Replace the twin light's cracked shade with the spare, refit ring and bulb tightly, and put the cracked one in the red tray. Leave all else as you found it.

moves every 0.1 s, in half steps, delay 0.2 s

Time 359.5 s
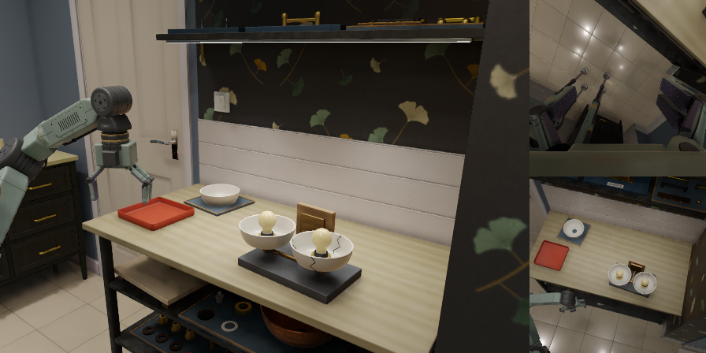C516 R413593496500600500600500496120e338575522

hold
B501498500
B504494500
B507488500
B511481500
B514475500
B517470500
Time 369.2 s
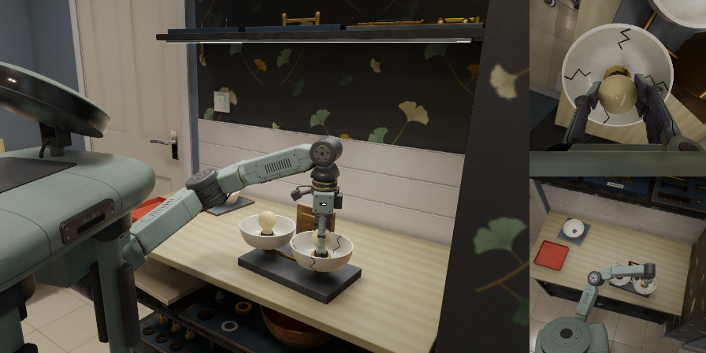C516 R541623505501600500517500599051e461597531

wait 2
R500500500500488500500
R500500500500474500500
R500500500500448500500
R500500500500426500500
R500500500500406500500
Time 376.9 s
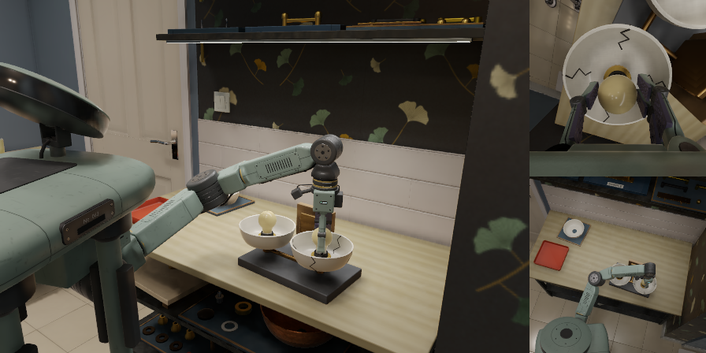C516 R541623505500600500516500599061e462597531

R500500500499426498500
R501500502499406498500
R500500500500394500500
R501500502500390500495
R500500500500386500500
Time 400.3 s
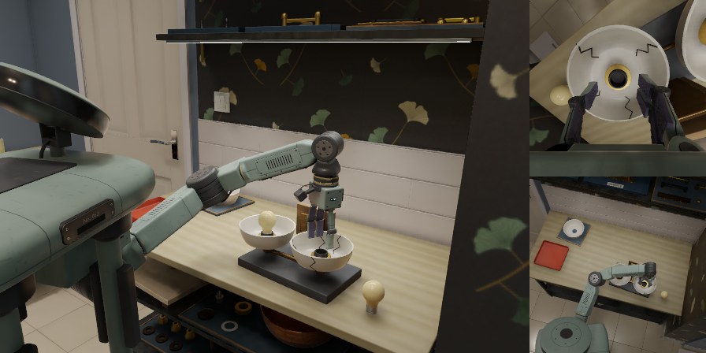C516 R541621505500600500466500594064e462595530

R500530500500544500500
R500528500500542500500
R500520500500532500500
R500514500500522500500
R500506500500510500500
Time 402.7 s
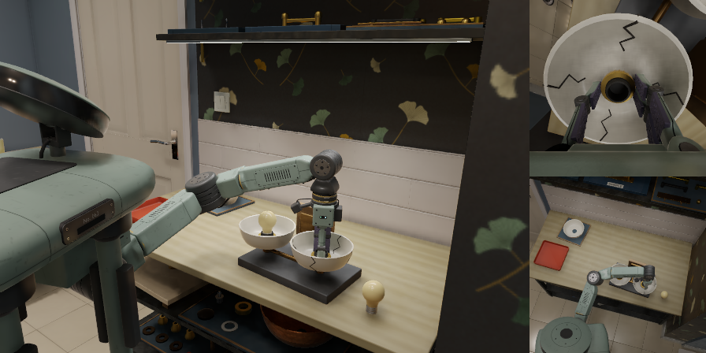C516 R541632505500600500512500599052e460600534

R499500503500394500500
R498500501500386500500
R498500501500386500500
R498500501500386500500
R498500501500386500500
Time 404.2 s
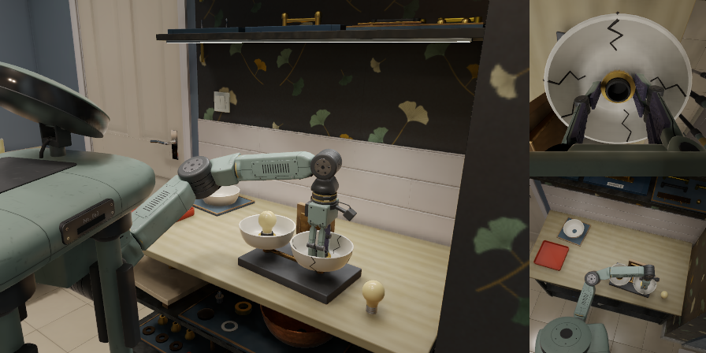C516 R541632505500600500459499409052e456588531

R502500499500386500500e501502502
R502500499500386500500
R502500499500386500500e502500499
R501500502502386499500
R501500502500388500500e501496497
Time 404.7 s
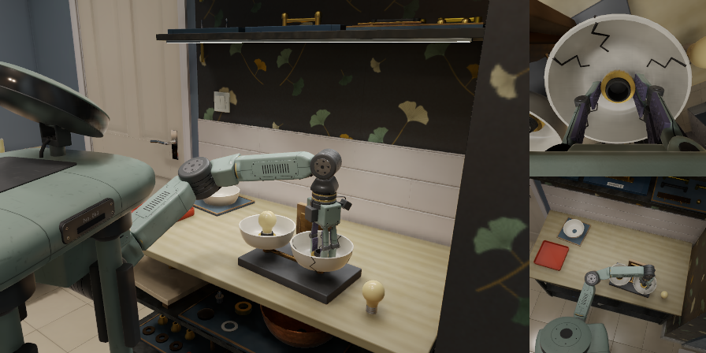C516 R541632505500600499555500416052e456588531

R501500502500386500500e501504502
R501500502501386502500
R501500502501390502500e504504499
R501500502501386502500e503506501
R501500502501392502500
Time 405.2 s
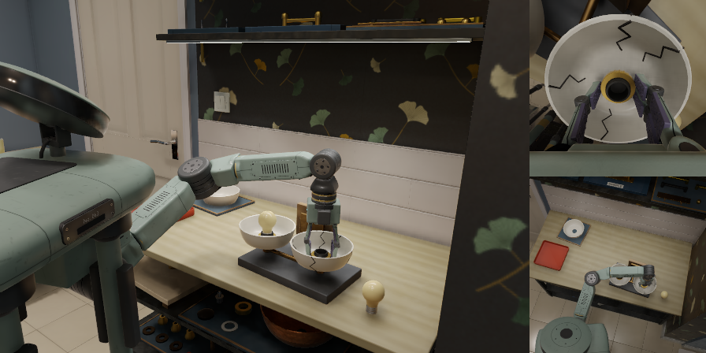C516 R541632505500600499600500492052e456588531

R501500502500406500500
R501500502500428500500
R501500502500460500500
hold
hold
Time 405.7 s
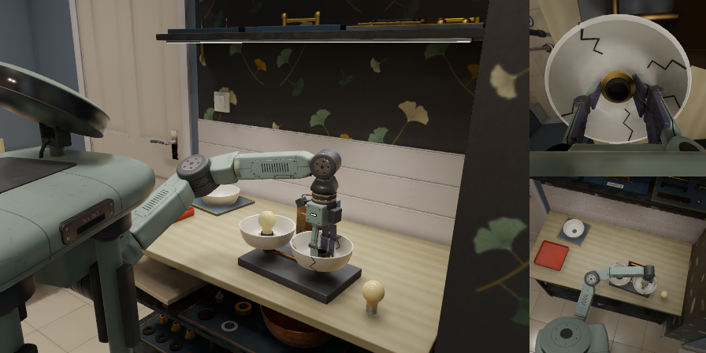C516 R541632505500600500563500577052e455587530

R499500503500500500500
hold
R501500502500502500510
R501500502501512502500
R499500503501526502500
R500500500500550500500
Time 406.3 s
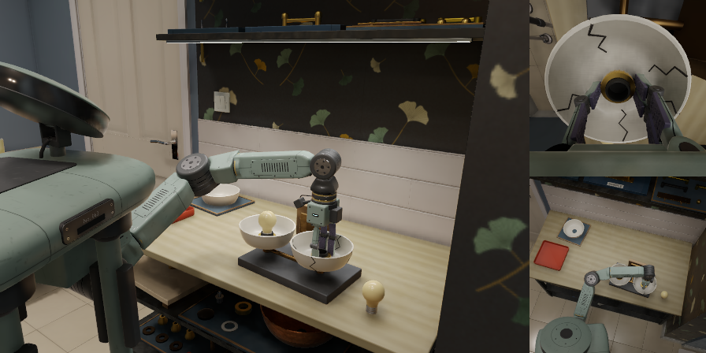C516 R541632505500600500558500582053e455586530

R500500500500574500500
R500502500500594500500
R500502500500604500500
R500500500500612500500
R500500500500612500500e510528508
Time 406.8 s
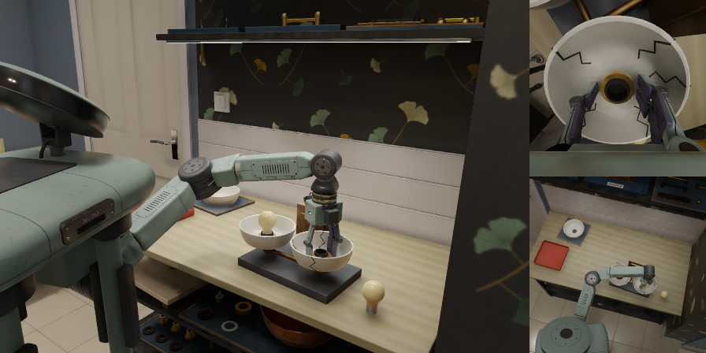C516 R541632505500600500594500534063e456589531

R500500500500612500500
R498500501500614500500
R500500500500612500500
R500500500500612500500
R500500500500612500500
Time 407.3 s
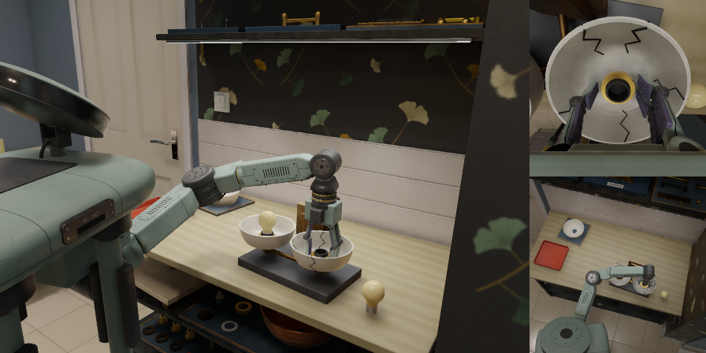C516 R541632505500600500584500446063e458595533

R500500500500612500500
R500500500502612499500
R500500500500612500500e499496498
R500502500500614500500
R500500500500614500500
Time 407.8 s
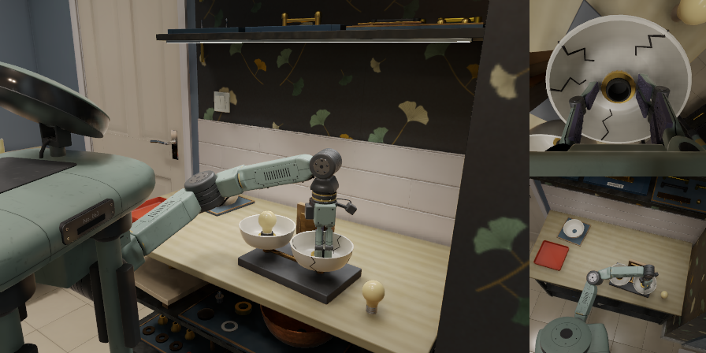C516 R541632505500600500491500400063e460599534

R499500498500612500500
R500500500500612500500e497490499
R500500500500614500500
R500498500502612499500
R502502499500614500500
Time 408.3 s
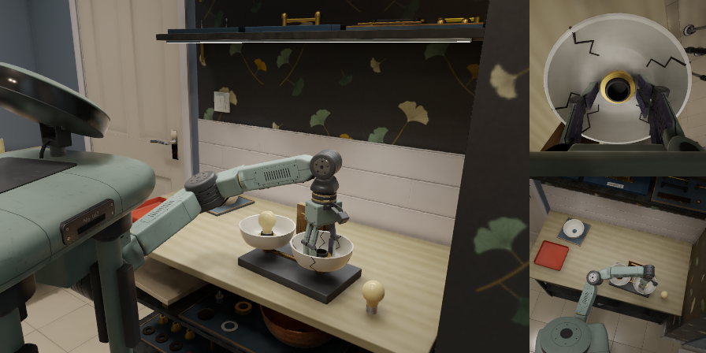C516 R541632505500600500411500455063e460599534

R500500500500612500500e499494498
R500500500500612500500
R500498500500612500500
R500502500500612500500e503504501
R500500500500614500500e494488499
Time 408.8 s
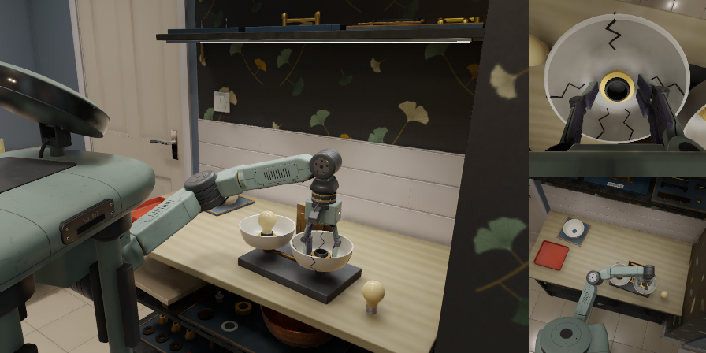C516 R541632505500600500414500551063e460599534

R500498500500614500500
R500500500500608500500
R500502500500594500500
R500500500500570500500
R500498500500540500500
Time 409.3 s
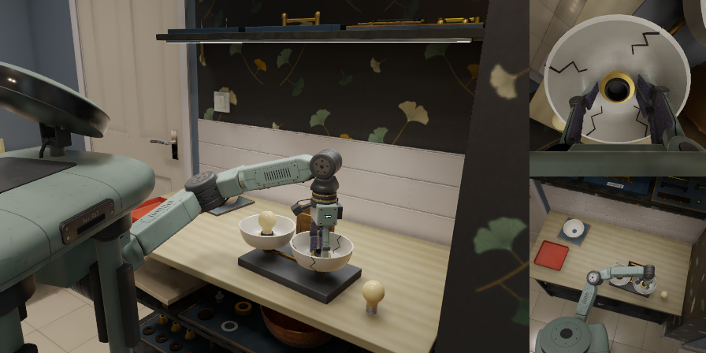C516 R541632505500600500496500600063e460599534

hold
hold
hold
R500500500500488500487
R500500500500474500500
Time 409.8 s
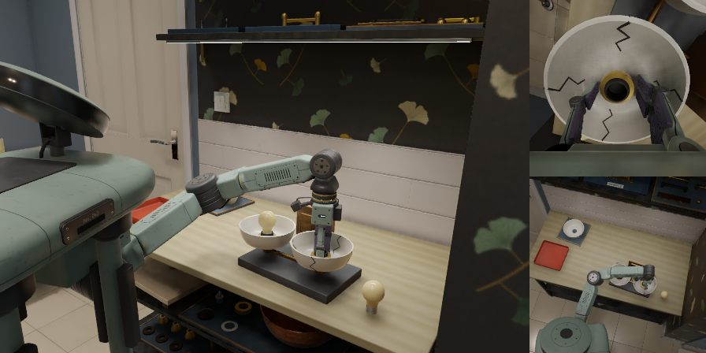C516 R541632505500600500521500598063e461601534

R500500500500450500500
R500500500500426500500
R499500503500406500500
R499500503500392500500
R499500503501386502496
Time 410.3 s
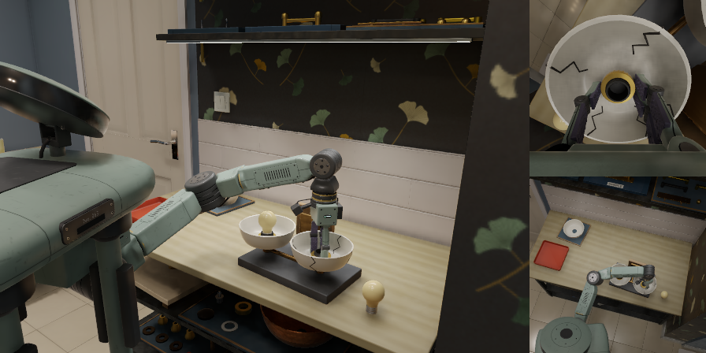C516 R541632505500600499488501599053e460599534

R499500503501388502500
R499500503500388500500
R499500503501386502500
R498502501501386502500
R498500501500388500500
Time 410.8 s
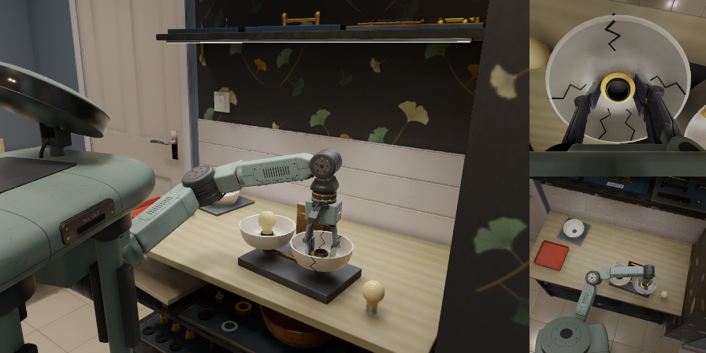C516 R541632505500600499407500536053e458595533

R498500501501386502500
R498502501501386502500
R498502501500388500500
R498502501500388500500e499494498
R498502501500388500500
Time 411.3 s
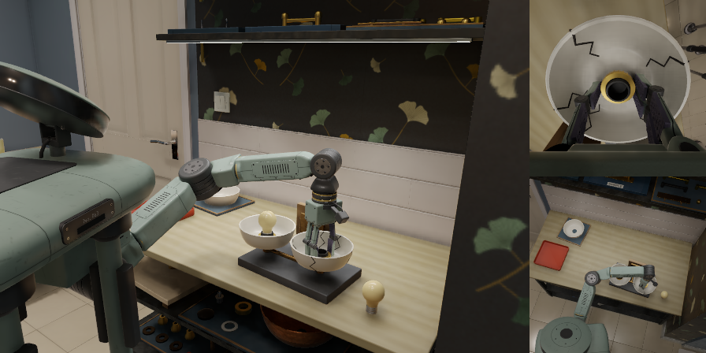C516 R541631505500600500415500448053e457590531

R500502500500388500500e503506501
R500502500500386500500
R500502500498388501500e502500499
R500502500498388501500e504506502
R500502500500386500500
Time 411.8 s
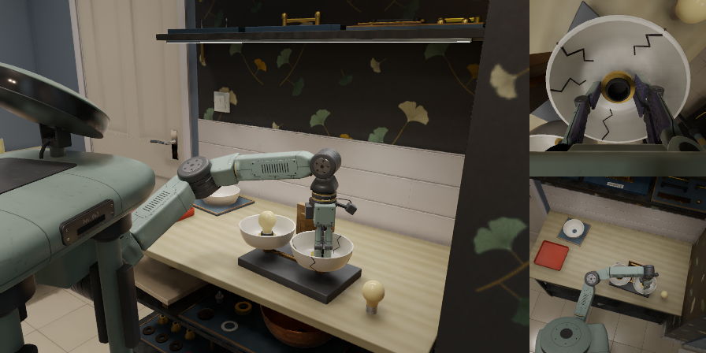C516 R541631505500600500508500400053e456588531

R500502500500384500500e501502502
R500502500500388500500e502506503
R500500500500386500500
R501498502500390500500e500502500
R501498502500388500500
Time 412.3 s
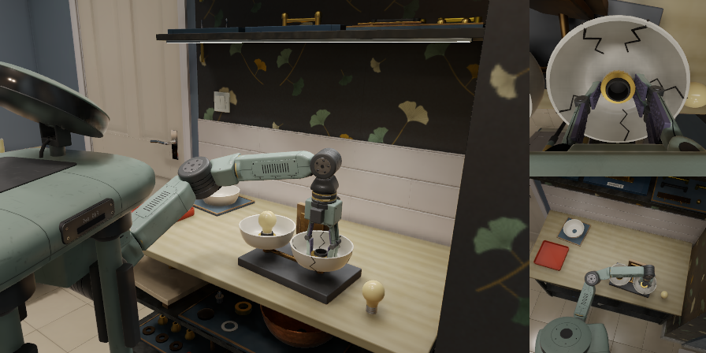C516 R541631505500600500584500446053e456589531

R501496502500388500500e498492497
R501496502500388500500e502500499
R501494502500392500500e502502499
R501492502500406500500
R501492502500430500500
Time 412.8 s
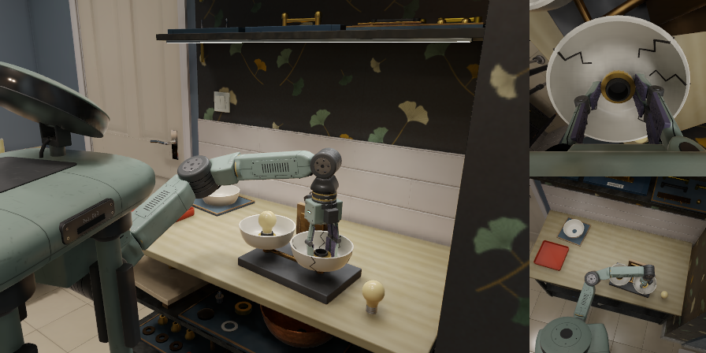C516 R541631505500600500586500551053e456588531

R501492502500460500500
R501492502500484500500
hold
hold
R500500500500500500500
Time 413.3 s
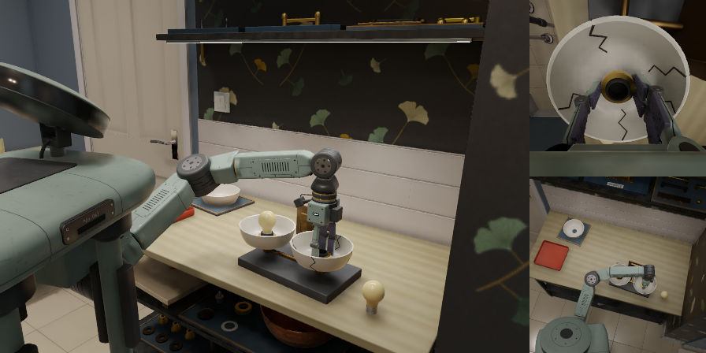C516 R541631505500600499557501582053e456586530

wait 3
R500496500500512500510
R501494502502528499500
R501494502502552499500
R498498501500574500500
R500502500498594501500
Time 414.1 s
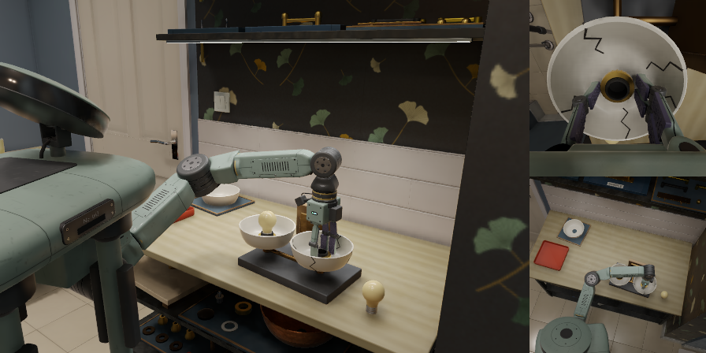C516 R541630505500600500567500574060e456586530

R500502500500604500500
R500502500500610500500
R500502500500614500500
R500502500500612500500
R500502500502612499500
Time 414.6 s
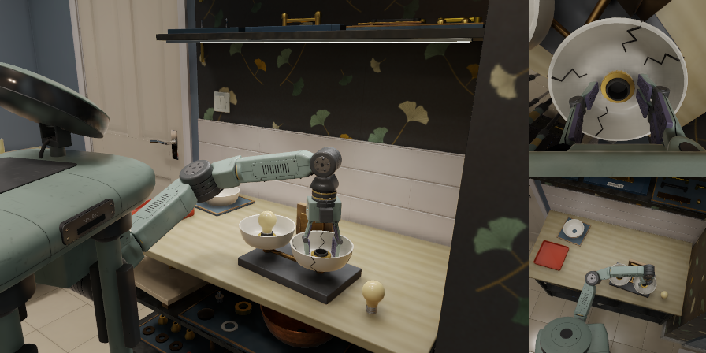C516 R541631505500600499600500495063e457591532

R500500500502612499500
R500500500500612500500
R500500500500614500500e509522503
R500500500500612500500
R500500500501612502500
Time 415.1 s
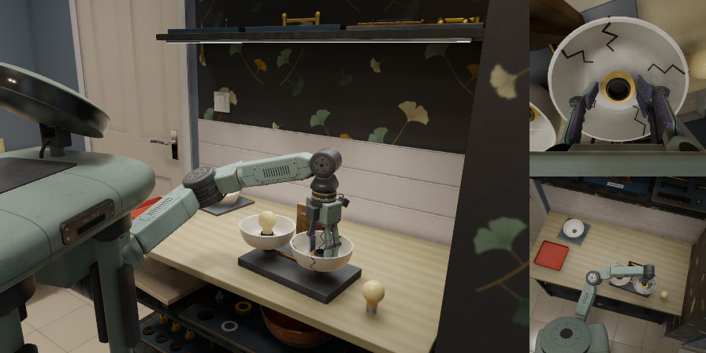C516 R541631505500600500557500418063e459596533

R500500500500610500500e499494498
R499500498500614500500
R500500500500612500500
R502500499500616500500
R500500500500612500500e497492499
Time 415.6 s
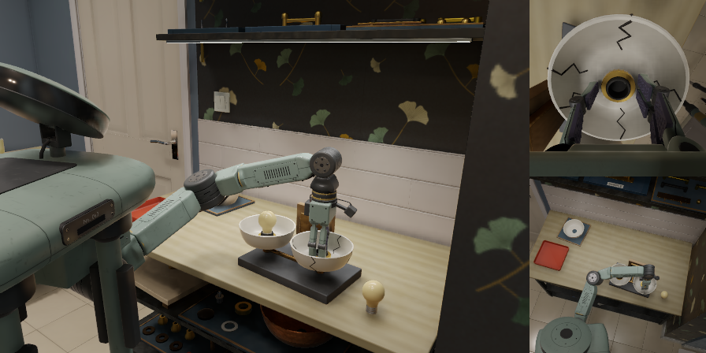C516 R541631505500600500452500412063e460598533

R500500500500612500500
R500498500500614500500
R500502500500614500500e501506502
R500500500500612500500e494490499
R500498500500610500500
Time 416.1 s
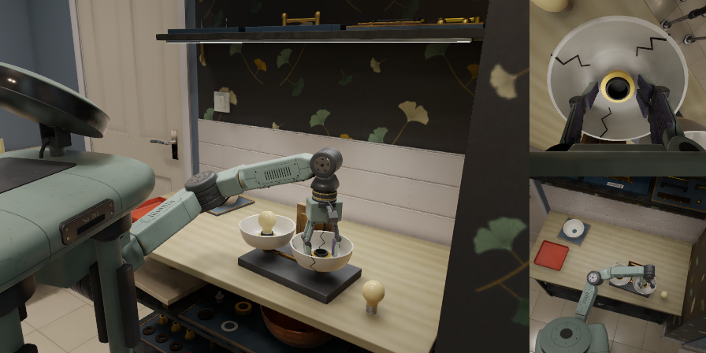C516 R541631505500600500400500495063e460599533

R500500500500614500500
R500502500500612500500e501506502
R500500500500614500500e494488499
R500498500500612500500
R500500500500608500500
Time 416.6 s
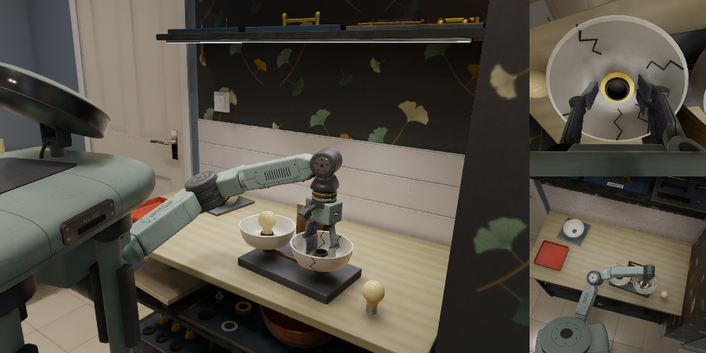C516 R541631505500600500442500581063e460599533

R500502500500592500500
R500500500500568500500
R500498500500540500500
R500500500500516500500
hold
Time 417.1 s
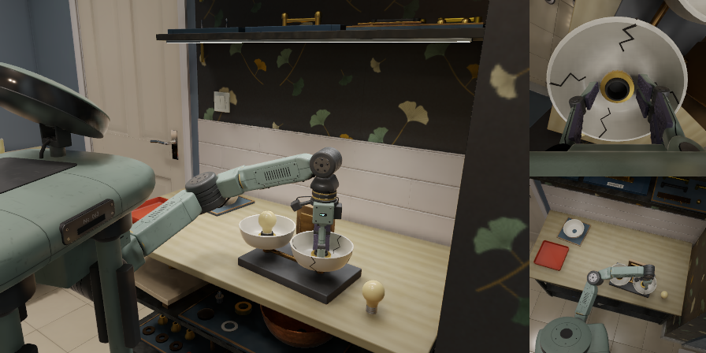C516 R541631505500600500514500599063e460600533

hold
R500500500500488500487
R500500500500472500500
R500500500500448500500
R500500500500426500500
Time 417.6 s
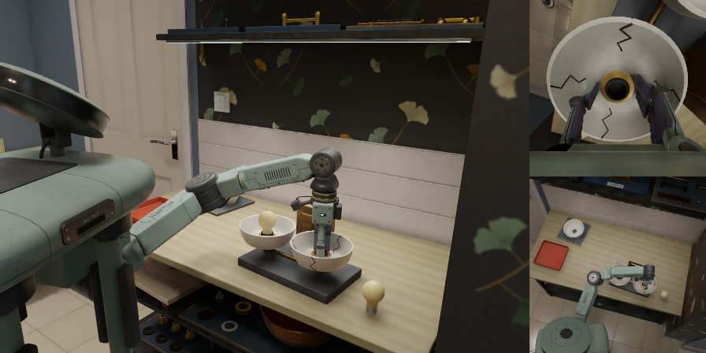C516 R541631505500600500516500599061e461600533

R501500502500406500500
R501500502500394500500
R499500503500388500496
R499500503500388500500
R499500503500388500500
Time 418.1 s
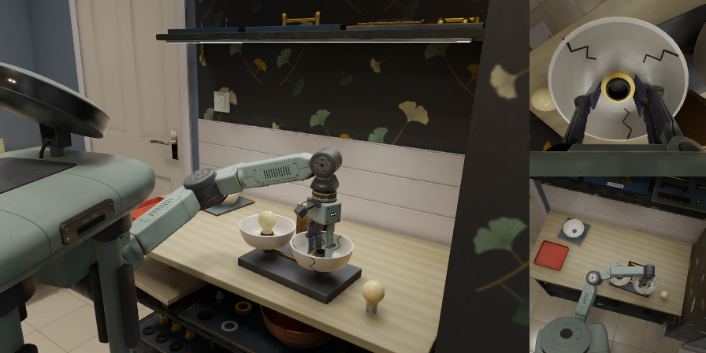C516 R541631505500600500443500582053e459597533

R499500503500388500500
R499500503500386500500
R499500503500386500500
R499500503500384500500
R498500501500384500500
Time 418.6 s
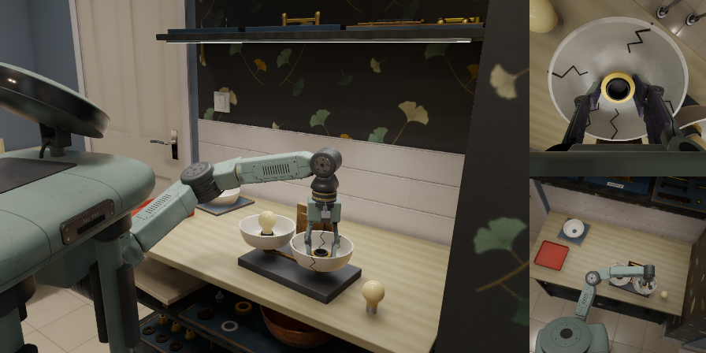C516 R541631505500600500400500507052e458592532

R498500501500388500500e495486496
R498500501500388500500e500498500
R498500501500386500500
R498500501500386500500e503502501
R498500501500388500500
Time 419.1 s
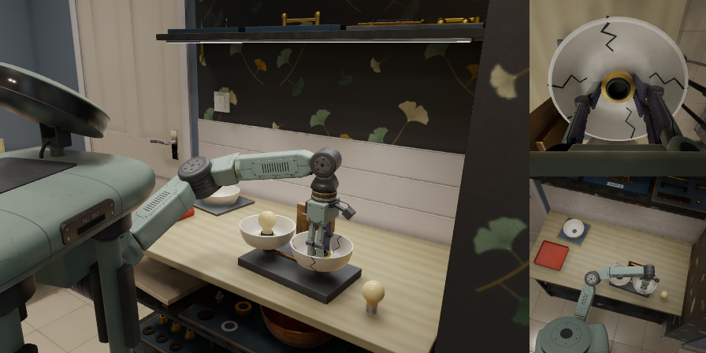C516 R541630505500600500450500413052e456589531

R498500501498386501500e503498498
R500500500498388501500e503506501
R500500500500386500500
R500500500500386500500e501504502
R500500500500386500500e499504503
